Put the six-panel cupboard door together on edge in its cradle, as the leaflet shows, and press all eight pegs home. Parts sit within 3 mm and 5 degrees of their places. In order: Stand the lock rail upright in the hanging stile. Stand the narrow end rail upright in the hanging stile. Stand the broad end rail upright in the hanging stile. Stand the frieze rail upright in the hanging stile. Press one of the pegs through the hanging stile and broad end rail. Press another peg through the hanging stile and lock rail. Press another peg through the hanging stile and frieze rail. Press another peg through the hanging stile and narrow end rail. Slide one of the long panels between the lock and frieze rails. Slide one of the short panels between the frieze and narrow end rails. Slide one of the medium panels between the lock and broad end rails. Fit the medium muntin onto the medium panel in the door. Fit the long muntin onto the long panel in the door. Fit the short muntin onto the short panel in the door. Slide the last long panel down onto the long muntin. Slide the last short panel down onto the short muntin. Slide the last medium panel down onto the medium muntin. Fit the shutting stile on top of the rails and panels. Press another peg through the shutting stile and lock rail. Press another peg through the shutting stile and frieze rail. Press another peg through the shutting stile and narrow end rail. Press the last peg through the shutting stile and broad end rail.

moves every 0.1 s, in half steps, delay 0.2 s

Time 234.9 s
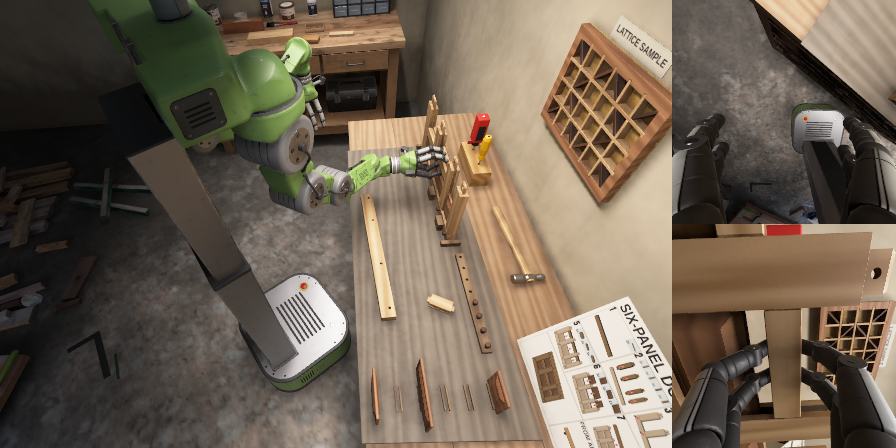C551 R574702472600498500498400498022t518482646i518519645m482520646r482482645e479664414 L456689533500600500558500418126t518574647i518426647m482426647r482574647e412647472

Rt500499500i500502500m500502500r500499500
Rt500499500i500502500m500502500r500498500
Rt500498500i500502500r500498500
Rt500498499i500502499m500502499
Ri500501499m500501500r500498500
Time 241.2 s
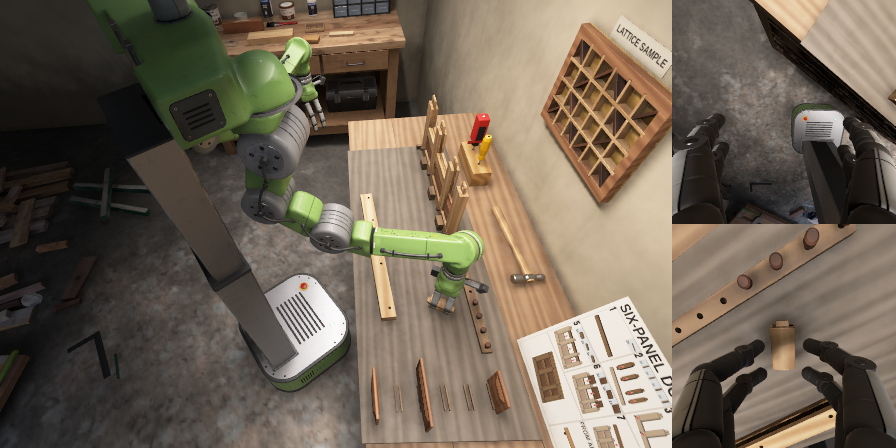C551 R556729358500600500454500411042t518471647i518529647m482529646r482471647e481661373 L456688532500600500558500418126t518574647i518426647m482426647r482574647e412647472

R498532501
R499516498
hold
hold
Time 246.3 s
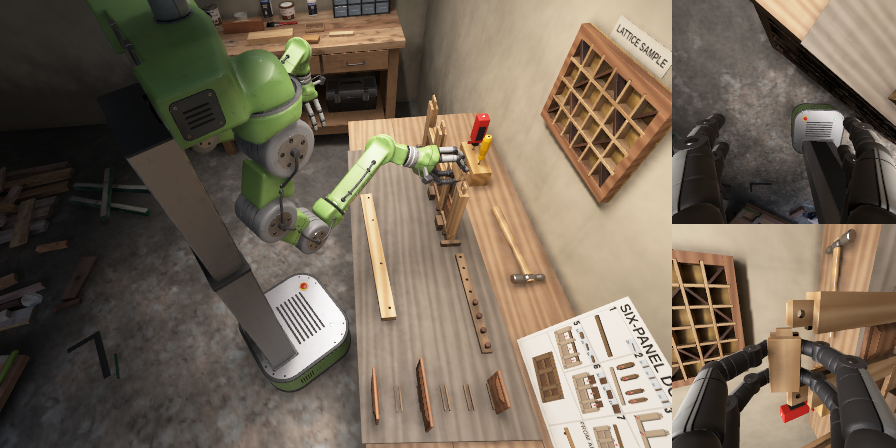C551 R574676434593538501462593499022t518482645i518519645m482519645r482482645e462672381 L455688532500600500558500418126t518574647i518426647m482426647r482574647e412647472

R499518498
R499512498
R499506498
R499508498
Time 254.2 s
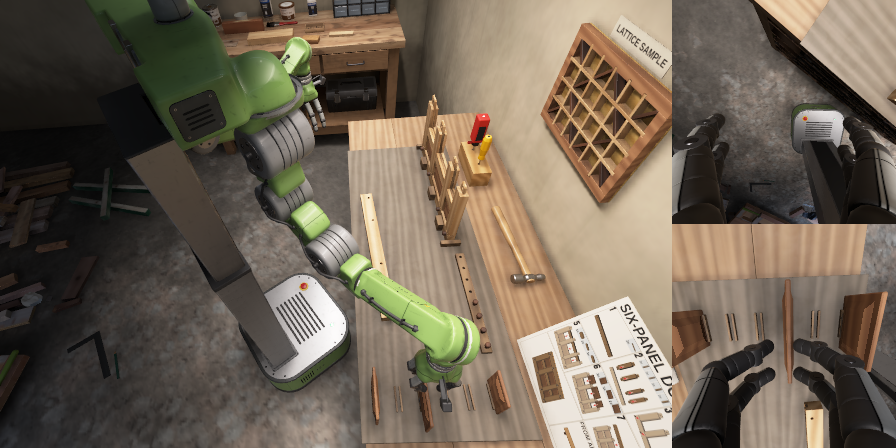C551 R534710297500600499400500500021t518482647i518518647m482518646r482481646e481657354 L456688532500600500558500418126t518574647i518426647m482426647r482574647e412647473

hold
hold
hold
hold
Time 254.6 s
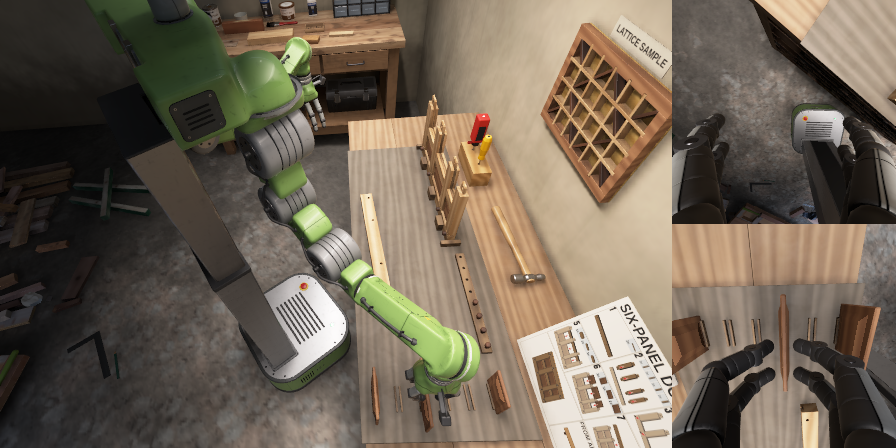C551 R533711294500600500400500499021t518482647i518518647m482518646r482481646e482656351 L456688532500600500558500418126t518574647i518426647m482426647r482574647e412647473

R496500500
hold
hold
hold
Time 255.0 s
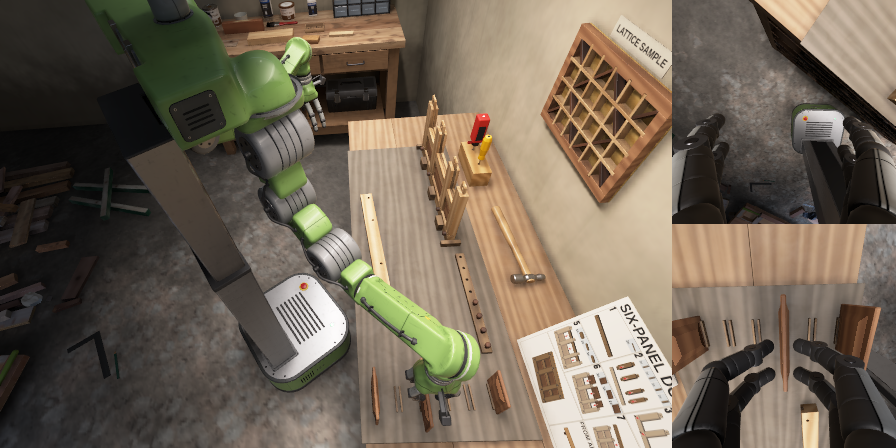C551 R533711294500600500400500499021t518482647i518518647m482518646r482481646e482657352 L456688532500600500558500418126t518574647i518426647m482426647r482574647e412647473

R498512501
R499526503
R498532504
R497534502
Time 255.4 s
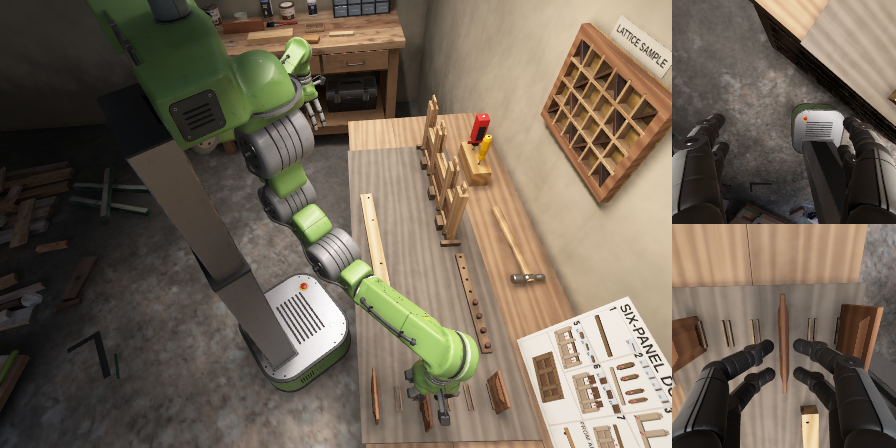C551 R532712294500600500400500499021t518482647i518518647m482518646r482481646e482657352 L456688532500600500558500418126t518574647i518426647m482426647r482574647e412647472

R498528501
R497520499
hold
hold
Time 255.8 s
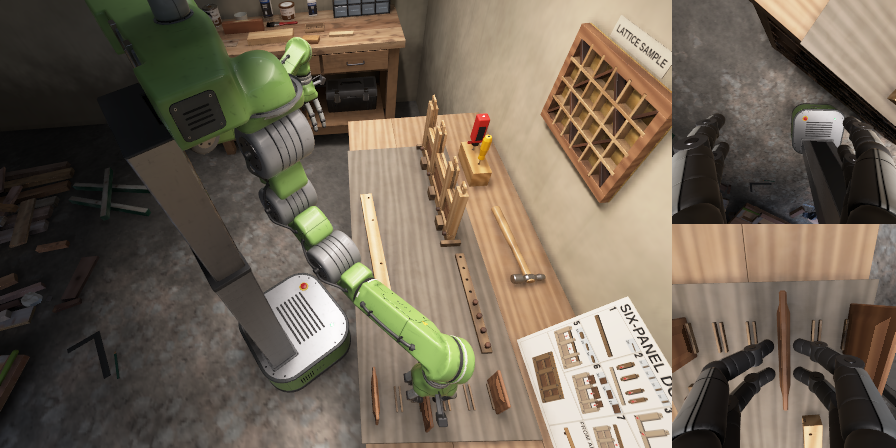C551 R533719295500600500400500499021t518482647i518518647m482518646r482481646e482659352 L456688532500600500558500418126t518574647i518426647m482426647r482574647e412647473

hold
R498500501t500503500i500497500m500498500r500502500
Rt500505500i500495500m500495500r500504500
Rt500505500i500495500r500504500
Rt500505500i500495500m500495500r500504500
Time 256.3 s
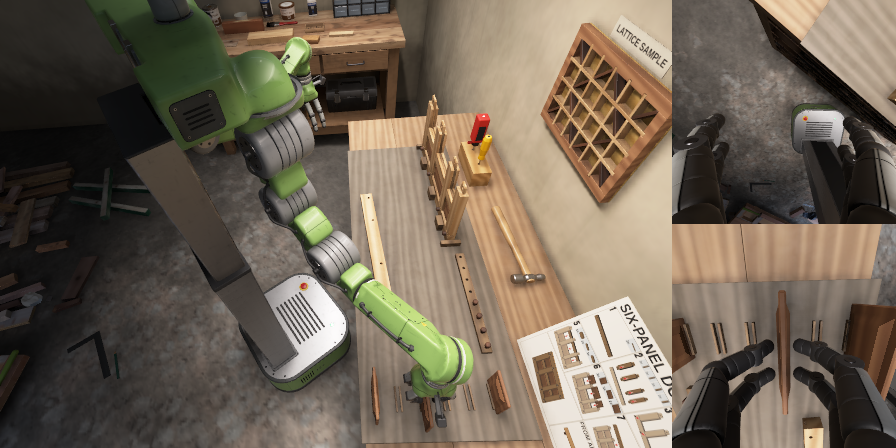C551 R533721295500600500400500499020t518482647i518518647m482518646r482482646e481660352 L456688532500600500558500418126t518574647i518426647m482426647r482574647e412647472

Rt500505500i500495500m500495500r500504500
Rt500505500i500495500m500495500r500504500
Rt500505500i500495500m500495500r500505500
Rt500500499i500500499m500499500r500505500
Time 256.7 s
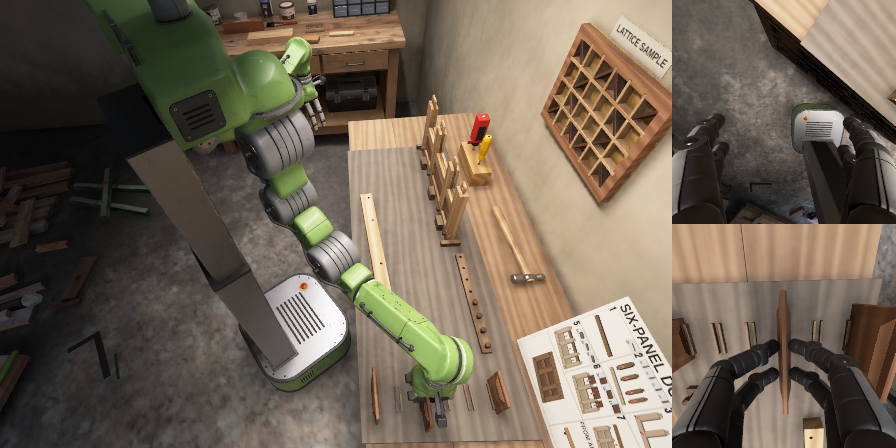C551 R533721295500600500400500499007t518489647i518512647m482512647r482486646e482660352 L456688532500600500558500418126t518574647i518426647m482426647r482574647e412647472

Ri500500499m500500499r500505500
Rt500505498i500494498m500494498r500503499
Rt500509498i500487496m500488496r500508496
Rt500512496i500482493m500483493r500514493
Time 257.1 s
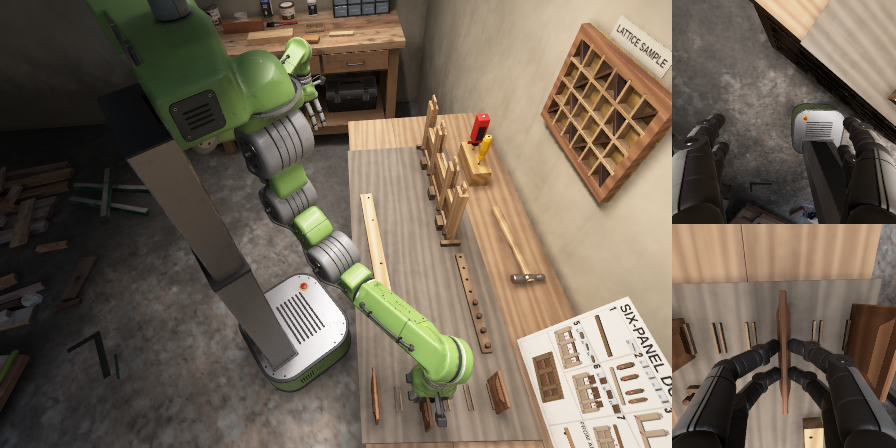C551 R533720295500600500400500499006t518489647i518512647m482511647r482490647e482660352 L456688532500600500558500418126t518574647i518426647m482426647r482574647e412647472

Rt500512495r500515493
R497498499r500514493
R497492499
R498482501
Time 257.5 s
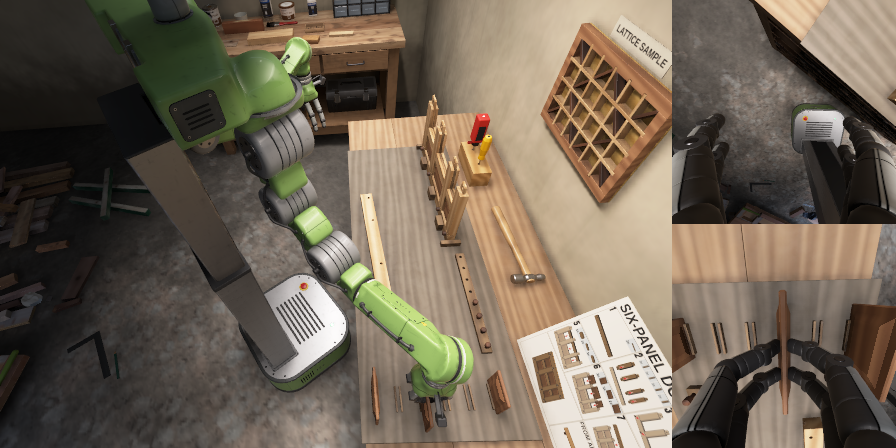C551 R533720295500600500400500499002t518491647i518510647m482510647r482491646e481660352 L456688532500600500558500418126t518574647i518426647m482426647r482574647e412647472

R498460501
R499438503
R508424516
R520422535
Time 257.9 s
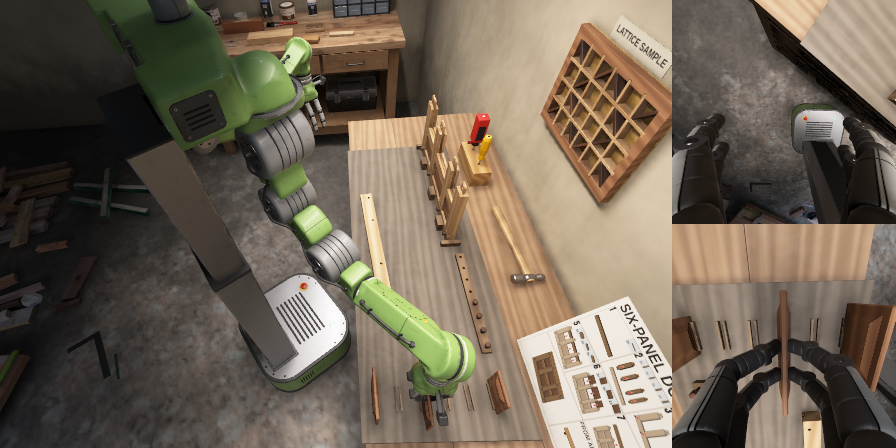C551 R533715295500600500400500499002t518492647i518510647m482509647r482491646e481659353 L456688532500600500558500418126t518574647i518426647m482426647r482574647e412647472

R536430560
R549446582500500500500e511474529 Le500502500
R558456596
R559460602
